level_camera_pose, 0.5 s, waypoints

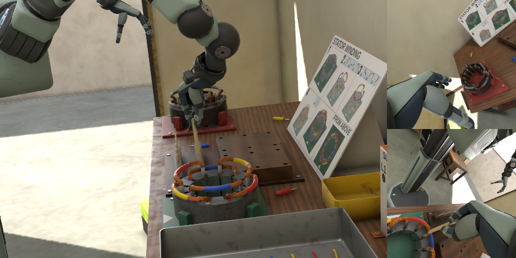R -37 373 1208, -1 100 1, -60 -1 80, 1, tips 13 29 104, 13 49 106, 6 36 61, -8 34 54. L -208 277 1791, 1 100 0, -93 1 -37, 81, tips 13 10 103, 18 -89 104, 3 -89 105, -11 -90 102. Base. Camera 574, -3 31 95, 99 10 0
R491593552499600501440499580001t500500500i500500500m500500500r500500500 L448569698501600500407501463081t500500500i500500500m500500500r500500500 B500500500

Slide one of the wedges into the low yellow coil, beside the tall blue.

R490601529499600500428499569000t500501500i500498499 L448569698501600501407501463081
